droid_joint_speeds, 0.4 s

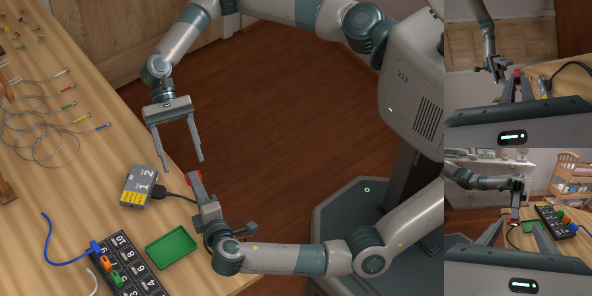R joints 63 72 -68 97 -42 51 -67, 623 -316 162, 30 84 -45, 93 -36 -4, 81. L joints 53 -9 -36 54 -76 76 -163, 626 -269 141, -32 -94 -11, -1 12 -99, 14. Torso joints 595. Camera 1209 586 1614, -38 -48 -79, -78 63 -1

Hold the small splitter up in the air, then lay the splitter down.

[0.17, -0.07, -0.22, -0.09, -0.71, -0.30, 0.79, 0.28, 0.00, 0.00, 0.00, 0.00, 0.00, 0.00, -0.01, 1.00, 0.002]
